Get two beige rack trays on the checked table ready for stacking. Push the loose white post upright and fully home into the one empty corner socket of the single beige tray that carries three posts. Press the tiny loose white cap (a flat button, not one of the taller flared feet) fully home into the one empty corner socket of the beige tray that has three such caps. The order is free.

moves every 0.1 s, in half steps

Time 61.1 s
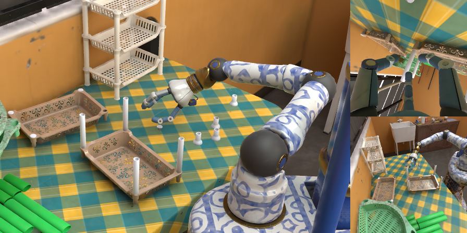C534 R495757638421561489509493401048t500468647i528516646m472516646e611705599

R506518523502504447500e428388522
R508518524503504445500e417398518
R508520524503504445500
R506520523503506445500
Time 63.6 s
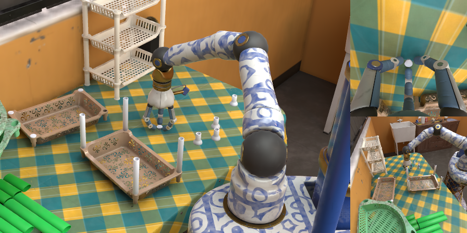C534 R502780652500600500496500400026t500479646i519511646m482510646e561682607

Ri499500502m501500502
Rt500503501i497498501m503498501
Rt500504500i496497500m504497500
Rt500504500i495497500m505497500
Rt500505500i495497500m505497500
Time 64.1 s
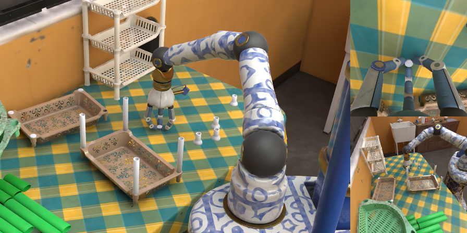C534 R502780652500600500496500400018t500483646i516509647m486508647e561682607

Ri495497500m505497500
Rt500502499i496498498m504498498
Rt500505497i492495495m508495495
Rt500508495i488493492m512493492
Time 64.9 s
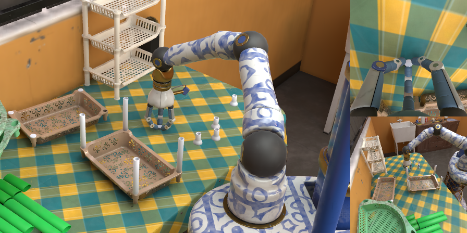C534 R502780652500600500496500400014t500484646i514508646m488506646e561682607

hold
R502498501t500504498i495497497m505498497
Rt500499500i499500500m500500501
R501498503i501500500m499500500
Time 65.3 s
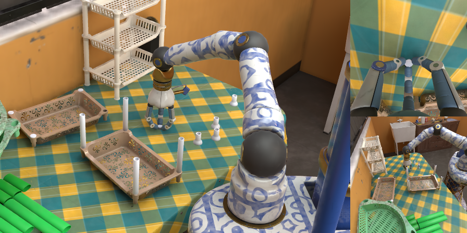C534 R503779652500600500496500400015t500484646i514508647m488507646e561682607

Rt500498500i501501500m499501500
Rt500498500i502501500m499501499
Rt500497500i502501500m498501500
Rt500496500i504502500m494504500
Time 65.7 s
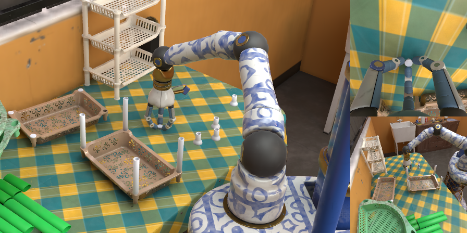C534 R503779652500600500496500400019t500481646i516509647m486507646e561682607

hold
hold
Rt500503500i497498500m503499500
Rt500504500i495498500
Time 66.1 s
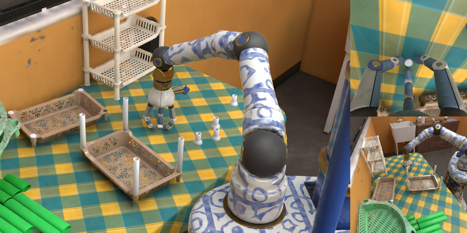C534 R503779652500600500496500400027t500478646i519511647m481511646e561682607

Rt500504500i495498500
Rt500504500i495497500m504498500
Rt500504500i495497500m504498500
Rt500504500i495497499m504498500
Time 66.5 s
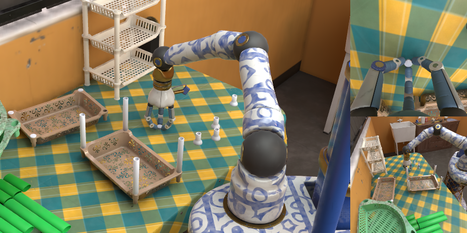C534 R503779652500600500496500400017t500483647i514508647m486508647e561682607

Rt500501500i498498499m501499500
Rt500504498i494496496m505497497
Rt500507496i490494494m509495495
Rt500509495i488493493m511494493
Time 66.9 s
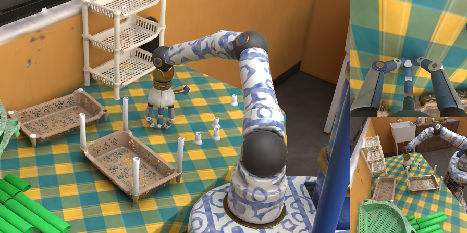C534 R503779652500600500496500400014t500484646i512507647m487507646e561682607

Ri489493494m510494494
Rt500505498i493495496m506496497
Rt500504499i494495497m504498499
Rm503499499
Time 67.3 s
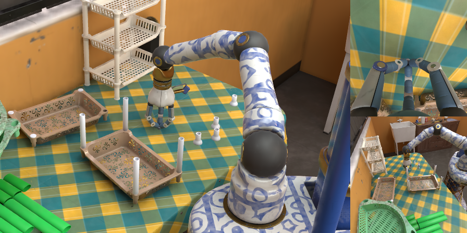C534 R503779652500600501496501400005t500488644i508505644m491505644e561682607

Rt500501500i496498498m504498498
R500500500t500502499i495497497m505496497
Rt500503498i494497496m506496496
Rt500504498i493496496m507496496
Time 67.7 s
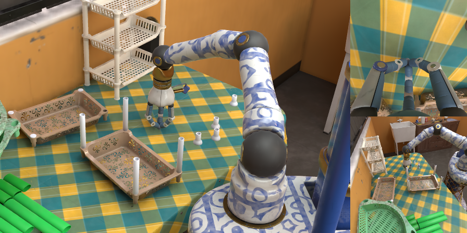C534 R503778652500600501496501400005t500488645i508504644m491506645e561682607

hold
R500500500
hold
hold
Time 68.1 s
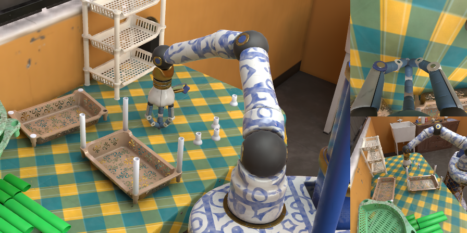C534 R503778652500600500496500400005t500488645i508504644m491506644e561682607

hold
hold
Rt500502498i496498497m504497497
Rt500496500i504503500m497502500
Rt500489502i512507502m489506502
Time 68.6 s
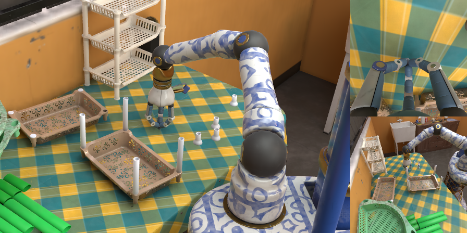C534 R503778652500600500496500400006t500487644i508504644m491505644e561682607

Rt500487503i514509503m487508503
hold
hold
Rt500499500
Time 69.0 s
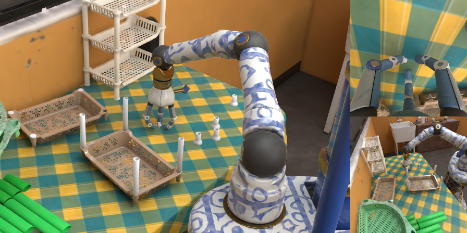C534 R503778652500600500496500400033t500475647i521512647m479512647e561682607

Ri501500500m499500500
R500488500
R501470498
R501470498
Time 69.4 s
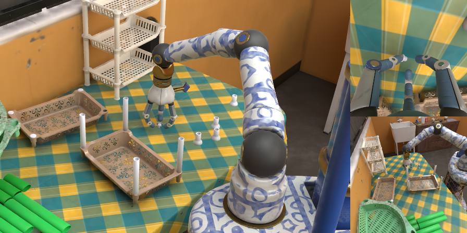C534 R503776652500600500496500400035t500474647i522513647m478513647e561680606

hold
hold
R500498500
R500498500
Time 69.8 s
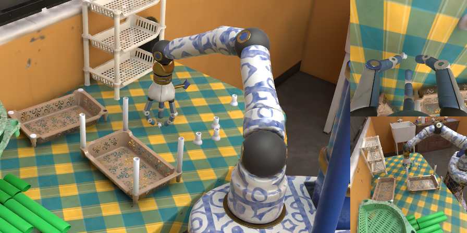C534 R503774652500600500496500400035t500474647i522513647m478513647e562679606

R500496509502500501500
R500490522504500500500
R498490530507500499500
R498500530507500499500
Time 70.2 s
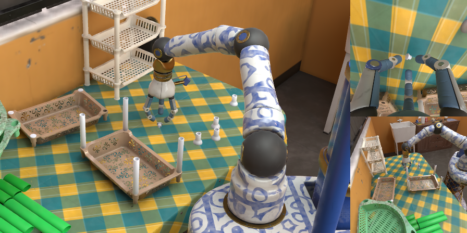C534 R502772656500600503495503400035t500474647i522513647m478513647e561679606

R498504521
R500502509
hold
hold
R500504500
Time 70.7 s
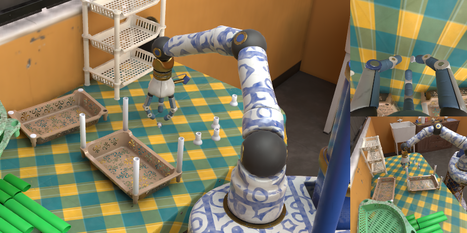C534 R502773659500600505496505400035t500474647i522513647m478513647e560680606

R500518500502498501500
R501532498500496500500
R499534497
R498528499
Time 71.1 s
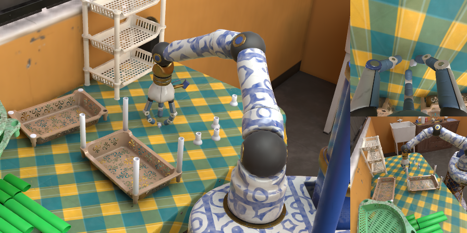C534 R502778659500600505497505400035t500474647i522513647m478513647e559683607

R500516500
hold
hold
hold
R500498500
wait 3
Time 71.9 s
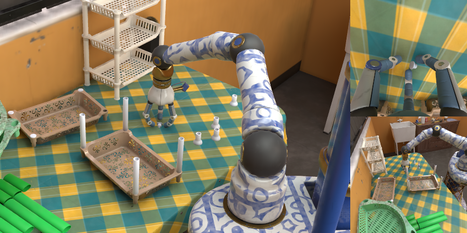C534 R502780659500600505497505400035t500474647i522513647m478513647e559684607

Ri493496500m507496500
hold
hold
hold
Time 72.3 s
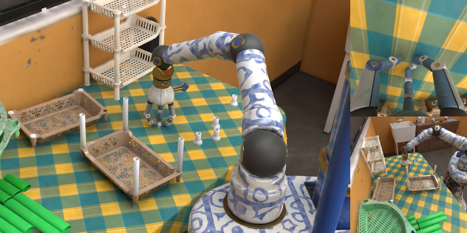C534 R502780659500600505497505400026t500474647i517509647m484509647e559684607

Ri498499500m502499500
Ri496499499m503499499
Ri495498499m504499499
Ri494498499m505499498
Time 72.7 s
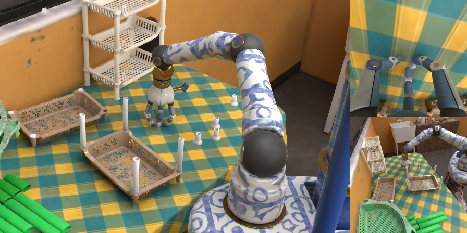C534 R502780659500600505497505400025t500474647i515508647m484509647e559684607

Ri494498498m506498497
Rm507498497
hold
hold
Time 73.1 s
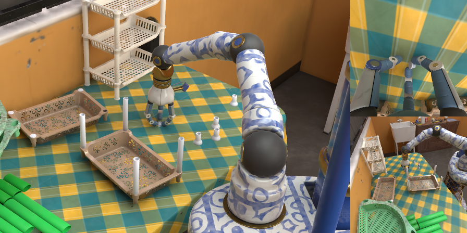C534 R502780659500600505497505400023t500474647i515507647m485508647e559684607

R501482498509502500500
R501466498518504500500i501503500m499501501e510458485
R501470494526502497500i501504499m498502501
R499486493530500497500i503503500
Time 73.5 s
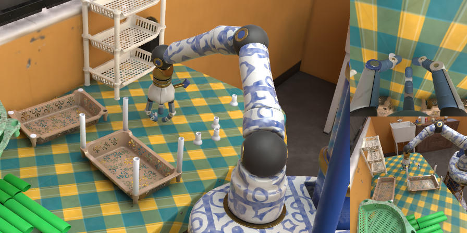C534 R503775659501598520496520402024t500474647i514510646m486509647e560676605

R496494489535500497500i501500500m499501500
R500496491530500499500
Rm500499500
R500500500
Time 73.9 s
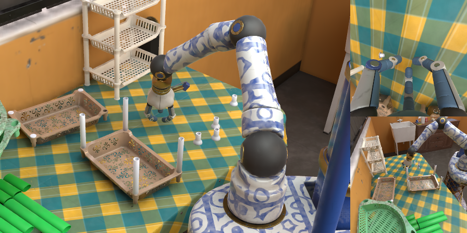C534 R503774658501594535496535407024t500474647i515509646m485509647e557667599

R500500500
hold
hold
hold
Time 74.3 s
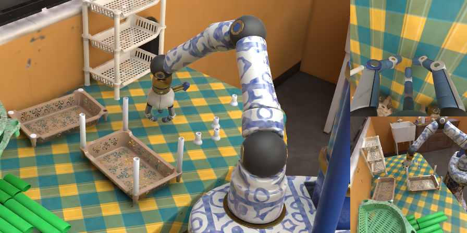C534 R503774658501594535496535406024t500474647i515509646m485508647e557668599

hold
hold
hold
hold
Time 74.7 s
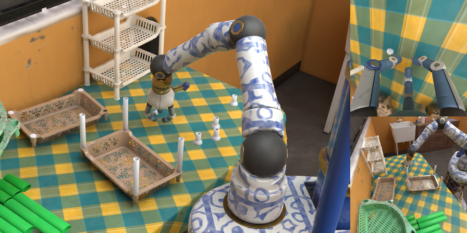C534 R503774658501594535496535406024t500474647i515509646m485508647e557668599

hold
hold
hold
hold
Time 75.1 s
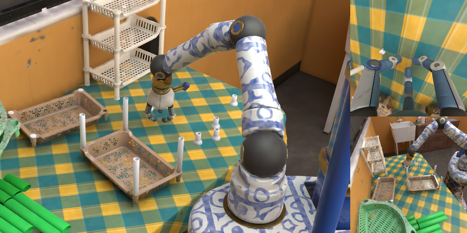C534 R503774658501594535496535406024t500474647i515509646m485508647e557668600

hold
hold
hold
hold
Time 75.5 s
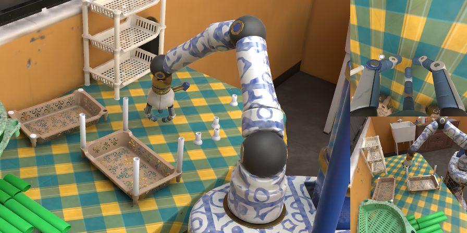C534 R503774658501594535496535406024t500474647i515509646m485508647e557668600

hold
hold
hold
hold
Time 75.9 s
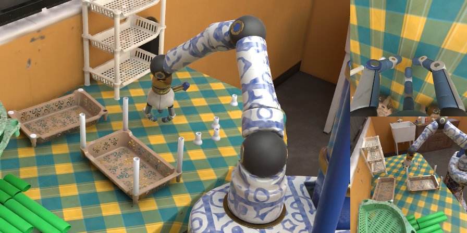C534 R503774658501594535496535406024t500474647i515509646m485508647e557668600

hold
hold
hold
R499500502499514506500t500501500i506503501m494504500
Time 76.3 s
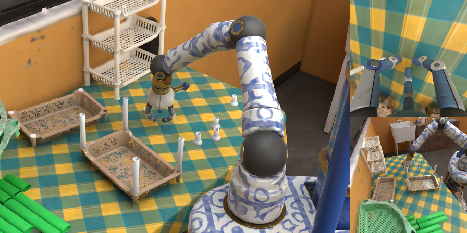C534 R503774658501594535495535406024t500475647i515509646m485509647e557668600

R497498505499528511500t500499500i507504501m493504500
R496498507499540515500t500499500m494504500
R496498507497548519500t500499500
R496498507496552521500
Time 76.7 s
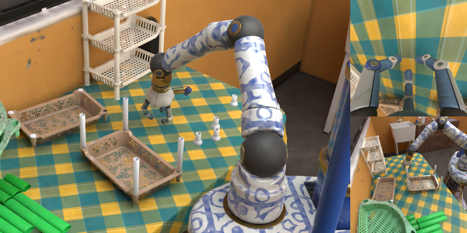C534 R502774659500594533462531413035t500474647i522513647m478513647e555668599

R494498508496552521500
R494498508497552519500e496506503
R494500508497552519500
R495498509496552521500
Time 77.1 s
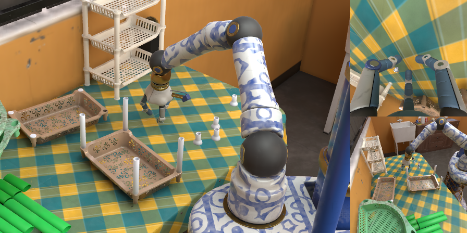C534 R500774661499595531428521434035t500474647i522513647m478513647e554668600

R496498507497552519500
R495498509495552518500
R494498508495552518500
R495498506495554518500
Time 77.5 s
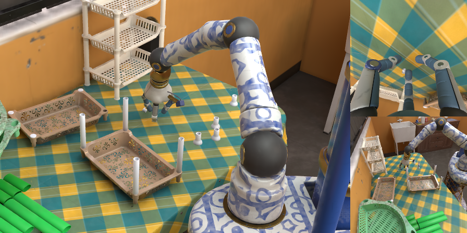C534 R499773662497596529406508466035t500474647i522513647m478513647e552669600

R496498507495554518500e496504503
R495500509495554518500
R495500509495552518500
R495498506495552515500
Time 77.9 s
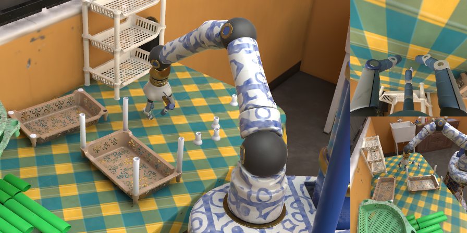C534 R498773664496596527400494505035t500474647i522513647m478513647e551669600

R496498507495552515500
R494500508495552515500
R494498508494552517500
R495498506494554517500
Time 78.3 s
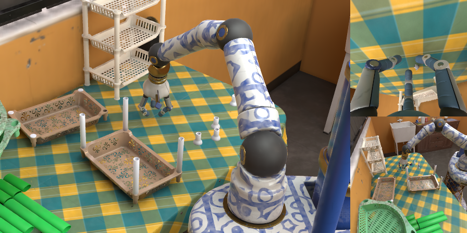C534 R497773666495597525411484543035t500474647i522513647m478513647e548670600

R496498507495554515500e495506502
R495498509495554513500
R495498509495552515500
R494498508493552514500
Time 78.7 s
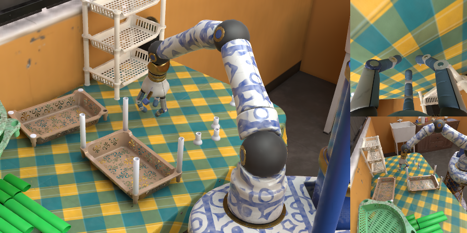C534 R496773667494597523437478575035t500474647i522513647m478513647e546671600

R495498509493554514500
R496500507494554512500
R496500507494554512500
R494498508494554512500
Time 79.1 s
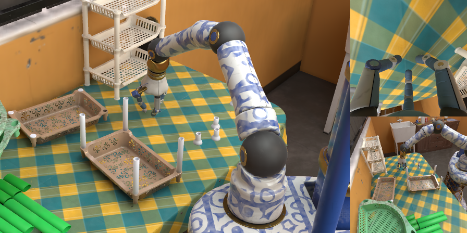C534 R495772669493598521469478593035t500474647i522513647m478513647e544673600

R495498509494554512500
R496500507492552512500e496510504
R496498507492552512500e497510505
R495498509494554512500
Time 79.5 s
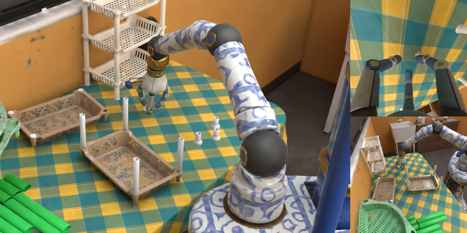C534 R494772671492598518515483597035t500474647i522513647m478513647e542674600

R495500506492554512500
R496500507492554512500
R495498509492554512500
R495496509493554510500
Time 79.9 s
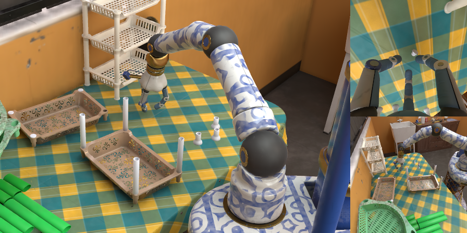C534 R492772672490598516553492584035t500474647i522513647m478513647e539676600

R494498508491554509500
R495500506491554509500
R495500509491554509500
R494498508491554509500
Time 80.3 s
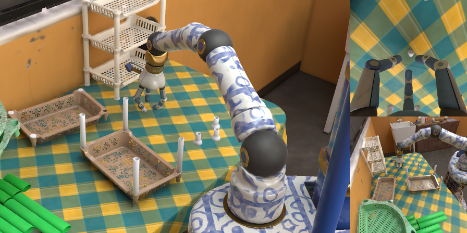C534 R491772674489599513583501556035t500474647i522513647m478513647e536679600

R493498510491554509500
R495500509491554509500
R494500508491554509500e495518506
R491498509489556508500e496522504
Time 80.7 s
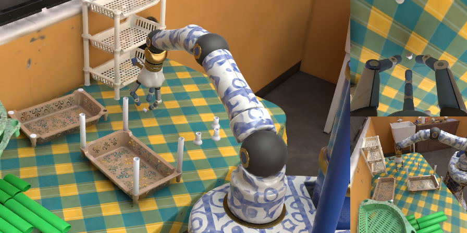C534 R489771675488599511598510519035t500474647i522513647m478513647e534683601

R492498512490554506500
R490498511490554506500
R493500510490554506500
R493500510490552506500
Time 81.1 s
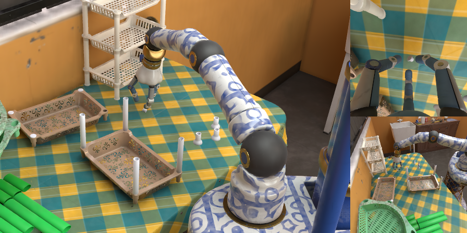C534 R488771678487599508597515478035t500474647i522513647m478513647e532688602

R491502509491546504500
R492506507494536504500
R496512504496526503500
R499510502496516503500
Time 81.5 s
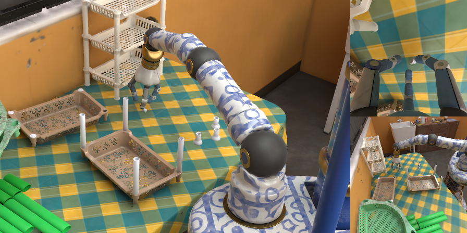C534 R486773679486599507588515455035t500474647i522513647m478513647e530694603

hold
R502500501500500500500
hold
R500502500
R497512496
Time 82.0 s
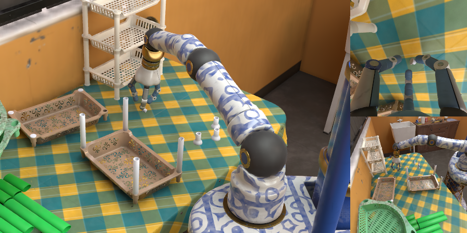C534 R486773679486599507587515454035t500474647i522513647m478513647e530695603

R496524494500502500500
R498528495
R501522498
R501512498
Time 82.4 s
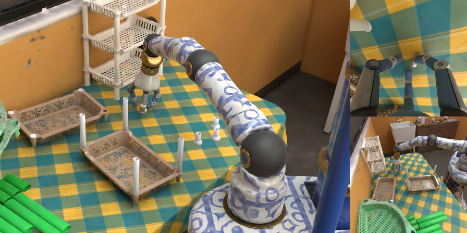C534 R486778678486599507587515453035t500474647i522513647m478513647e530696603

R500504500
hold
hold
Ri492494499m507496500
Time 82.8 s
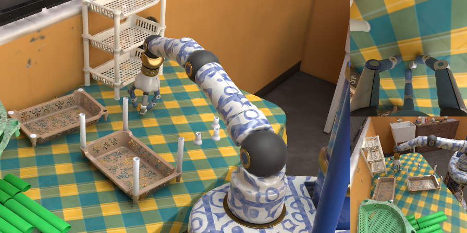C534 R486779678486599507587515453035t500474647i521513647m478513647e530696603

Ri491494500
hold
hold
Ri497498499
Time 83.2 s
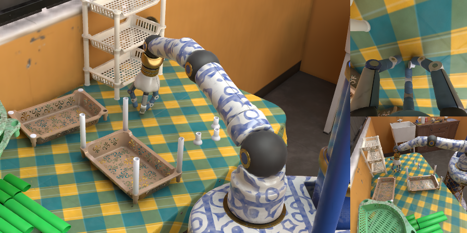C534 R486779678486599507587515453025t500474647i514508647m484509647e530696603

Rm503498499
Rm504498498
Rm506498498
Rm506498498
